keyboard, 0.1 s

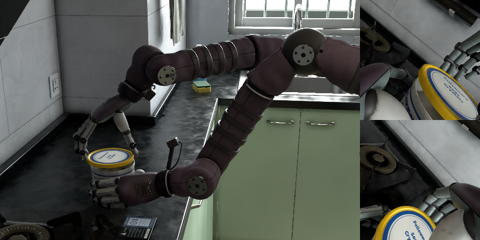R -179 480 1160, -2 100 -5, -97 -3 -25, 112, tips 15 -23 138, 21 104 140, 4 104 140, -12 98 136, -27 99 121. L -170 548 1153, -56 31 77, 81 1 58, 100, tips 15 19 139, 21 -96 141, 4 -95 142, -12 -94 137, -28 -93 121. Camera 611, 0 32 95, 100 1 0

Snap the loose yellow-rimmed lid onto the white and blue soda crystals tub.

R> x15 L> x15
